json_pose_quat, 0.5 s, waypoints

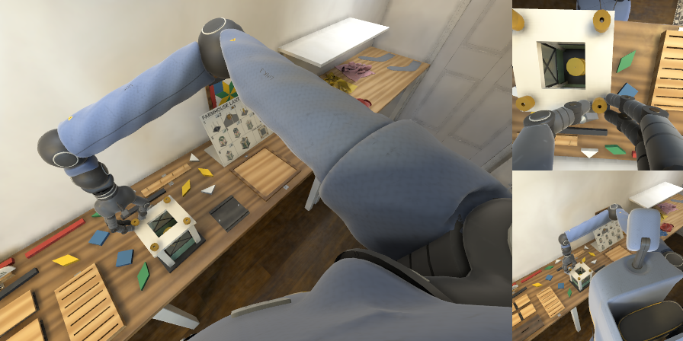R 622 222 209, 0 0 -100, -36 93 0, 24, tips 0 -24 176, 15 23 178, -15 23 177. Base. Camera 129 -33 909, 58 -26 -77, -40 -91 0
{"arm": {"position": [0.622, 0.222, 0.209], "rotation": [0.000, 0.182, -0.983, 0.001], "gripper": 0.024, "thumb": [0.000, -0.024, 0.176], "index": [0.015, 0.023, 0.178], "middle": [-0.015, 0.023, 0.177]}, "base": [0.000, 0.000, 0.000]}

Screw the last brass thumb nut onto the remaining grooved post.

{"arm": {"position": [0.623, 0.224, 0.207], "rotation": [0.001, 0.628, -0.779, 0.003], "gripper": 0.025, "middle": [-0.015, 0.023, 0.178]}, "base": [0.000, 0.000, -0.001]}
